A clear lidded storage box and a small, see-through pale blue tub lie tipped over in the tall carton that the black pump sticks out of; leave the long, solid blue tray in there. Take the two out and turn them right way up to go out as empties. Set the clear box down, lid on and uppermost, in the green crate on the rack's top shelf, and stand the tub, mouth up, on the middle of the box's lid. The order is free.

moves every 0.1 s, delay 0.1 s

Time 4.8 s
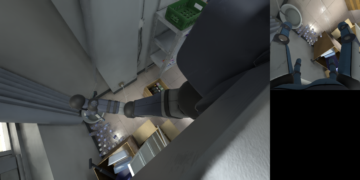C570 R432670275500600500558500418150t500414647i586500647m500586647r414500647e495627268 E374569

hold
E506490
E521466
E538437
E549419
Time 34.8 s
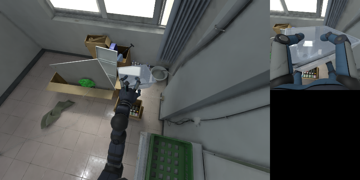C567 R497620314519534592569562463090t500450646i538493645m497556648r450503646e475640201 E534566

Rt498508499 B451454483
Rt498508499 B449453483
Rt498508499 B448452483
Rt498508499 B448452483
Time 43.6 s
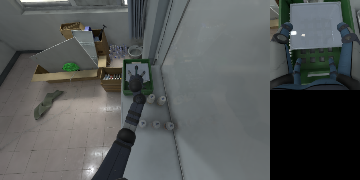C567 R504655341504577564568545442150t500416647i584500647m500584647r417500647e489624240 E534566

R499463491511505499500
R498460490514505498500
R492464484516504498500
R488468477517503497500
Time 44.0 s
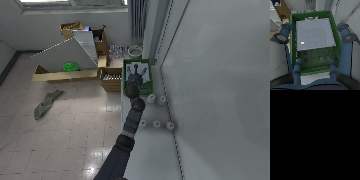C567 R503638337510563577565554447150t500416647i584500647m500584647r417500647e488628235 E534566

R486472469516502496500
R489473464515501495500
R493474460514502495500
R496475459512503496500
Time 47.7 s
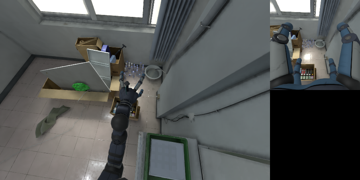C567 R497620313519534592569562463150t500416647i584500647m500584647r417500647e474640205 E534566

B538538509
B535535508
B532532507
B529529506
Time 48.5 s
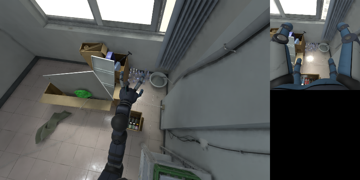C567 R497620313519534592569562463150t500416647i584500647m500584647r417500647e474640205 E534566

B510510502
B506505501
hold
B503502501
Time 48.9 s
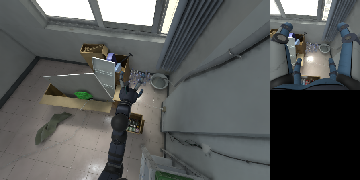C567 R497619314519534592569562463150t500416647i584500647m500584647r417500647e474640205 E534566

B507505502
B513508503
B519511503
B523514504
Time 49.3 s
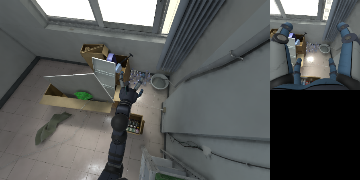C567 R497620313519534592569562463150t500416647i584500647m500584647r417500647e474640205 E534566

B527517505
B531519505
B536522506
B540524507
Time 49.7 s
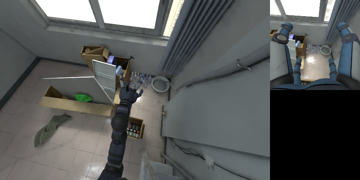C567 R497620313519534592569562463150t500416647i584500647m500584647r417500647e474640205 E534566

B543526508
B546528508
B549530509
B552532510
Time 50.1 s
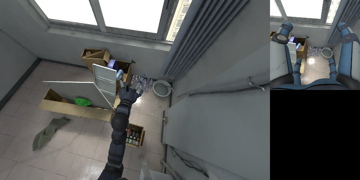C567 R497620313519534592569562463150t500416647i584500647m500584647r417500647e474640205 E534566

B555534510
B557535510
B559536510
B560537511
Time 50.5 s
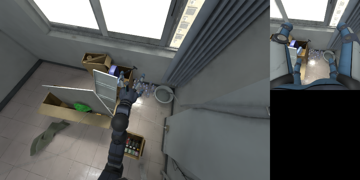C567 R497620313519534592569562463150t500416647i584500647m500584647r417500647e474640208 E534566

B561537511
B561538511
B561538511
B561538511
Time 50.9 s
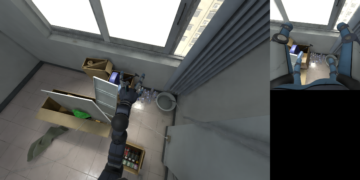C567 R497620313519534592569562463150t500416647i584500647m500584647r417500647e474640205 E534566

B561537511
B560537511
B559536511
B557535510
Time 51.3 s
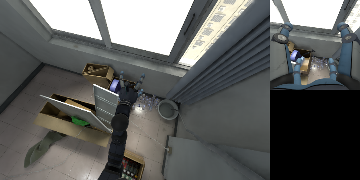C567 R497620313519534592569562463150t500416647i584500647m500584647r417500647e474640205 E534566

B555533510
B552532509
B549530509
B546528508
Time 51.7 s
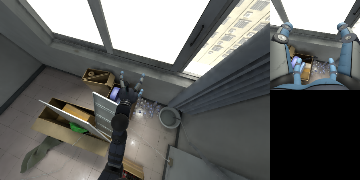C567 R497620313519534592569562463150t500416647i584500647m500584647r417500647e474640205 E534566

B543526508
B540524507
B536522506
B531519506
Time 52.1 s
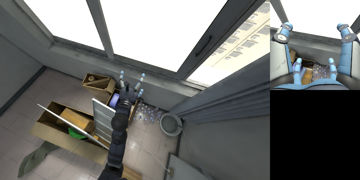C567 R497620313519534592569562463150t500416647i584500647m500584647r417500647e474640205 E534566

B527517505
B523514504
B518511503
B513508502
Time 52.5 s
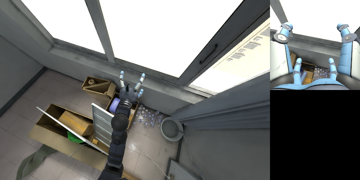C567 R497619314519534592569562463150t500416647i584500647m500584647r417500647e474640205 E534566

B508505502
hold
hold
hold
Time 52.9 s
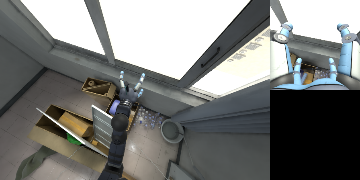C567 R497619314519534592569562463150t500416647i584500647m500584647r417500647e474640205 E534566

hold
R498516503495496495500t500501500i499500500m500499500
R496533506490493490500t500505500i496500500m500495500r504500500
R495540505488492489500t500508500i492500500m500492500r508500500
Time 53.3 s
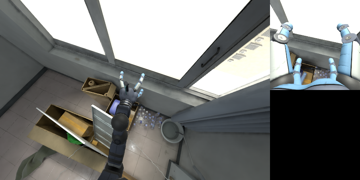C567 R497620314518535592570561463150t500416647i584500647m500584647r417500647e475640205 E534566

R493542504488491490500t500510500i490500500m500490500r510500500
R494542502488490490500t500509500i490500500m500490500r510500500
R493542501488489490500t500507500i490500500m500489500r510500500
R491543499489489491500t500505500i489500500m500489500r510500500
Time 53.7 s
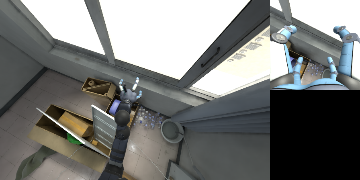C567 R494641316513550586585539464129t500428647i573500647m500573647r427500647e475640204 E534566

R490544496489488492500t500505500i490500500m500490500r510500500
R489544493488487493500t500506500i496500500m500496500r503500500
R489543492489487493500t500507500i496500500m500496500r503500500
R488544490489487494500t500499500i496500500m500495500r504500500
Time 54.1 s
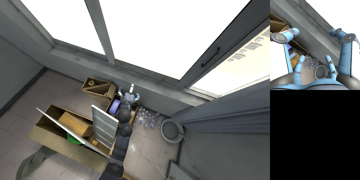C567 R490658314506561579593524474112t500434647i562500647m500562647r438500647e475640203 E534566

R487544487489486494500t500505500i485500499m500484499r515500499
R486542485490486495500t500499500i499500500m500500499r501500500
R485542482490486496500t500504500m500504500r498500500
R484541480490485497500m500507500
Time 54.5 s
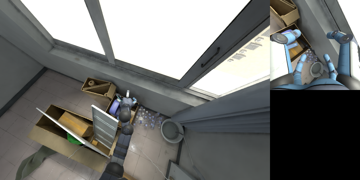C567 R484680308496575567599511493097t500439647i553500647m500552646r447500647e475640202 E534566

R483540478490484498500
R482538476491484499500m500501500
R482534476492485500500
R489521484495491500500
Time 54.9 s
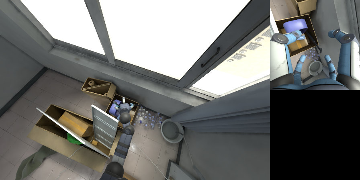C567 R476699298485584553598507516102t500440647i559500647m500559646r441500647e475641202 E534566

R497507495498497500500
hold
hold
hold
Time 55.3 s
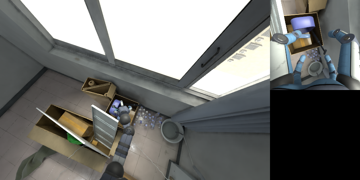C567 R473704294481586548597508524103t500440647i559500647m500559647r441500647e475641202 E534566

R500501500
R500505500e500505500
R500509500e500511500
R500513500e500514500
R500516500e500517500
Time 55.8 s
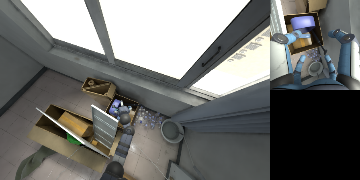C567 R473704294481586547597509524103t500440647i559500647m500559647r441500647e475641202 E534566

R500519500e500520500
R500523500e500521500
R500526500e500520500
R500524500e500520500
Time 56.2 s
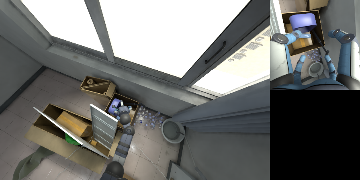C567 R473705294481586547597509524103t500440647i559500647m500559647r441500647e475640202 E534566

R500521500e500520500
R500520500e500520500
R500519500e500520500
R500519500e500520500
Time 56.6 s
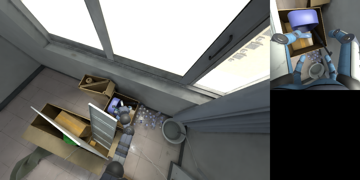C567 R473706294481586548597509524103t500440647i559500647m500559647r441500647e475642202 E534566

R500520500e500520500
R500520500e500520500
R500520500e500520500
R500520500e500520500
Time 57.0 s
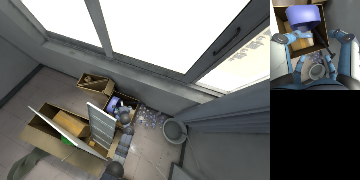C567 R473706294481586548597509524103t500440647i559500647m500559647r441500647e475641202 E534566

R500519500e500520500
R500520500e500520500
R500520500e500520500
R500519500e500520500
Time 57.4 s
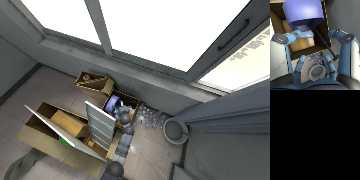C567 R473706294481586548597508524103t500440647i559500647m500559647r441500647e475642202 E534566

R500519500e500520500
R500521500e500520500
R500520500e500520500
R500519500e500520500
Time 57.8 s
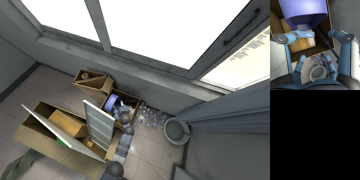C567 R473706294481586548597508524103t500440647i559500647m500559647r441500647e475642202 E534566

R500520500e500520500
R500521500e500520500
R500519500e500520500
R500519500e500520500
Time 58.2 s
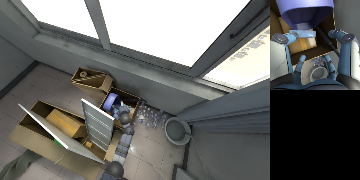C567 R473706294481586548597509524103t500440647i559500647m500559647r441500647e475640202 E534566

R500519500e500520500
R500520500e500520500
R500521500e500520500
R500520500e500520500
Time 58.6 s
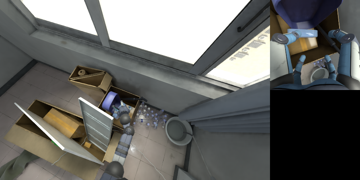C567 R473706294481586548597509524103t500440647i559500647m500559647r441500647e475640202 E534566

R500520500e500520500
R500519500e500520500
R500519500e500520500
R500518500e500520500
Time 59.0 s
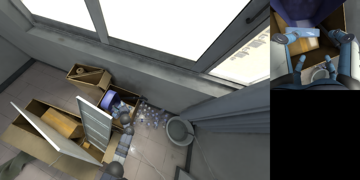C567 R473706294481586548597509524103t500440647i559500647m500559647r441500647e475640202 E534566

R500516500e500520500
R500512500e500517500
R500508500e500511500
R500504500
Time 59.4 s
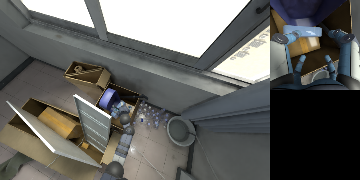C567 R473704294481586548597508524103t500440647i559500647m500559647r441500647e475641202 E534566

hold
hold
hold
R491512506498500500500
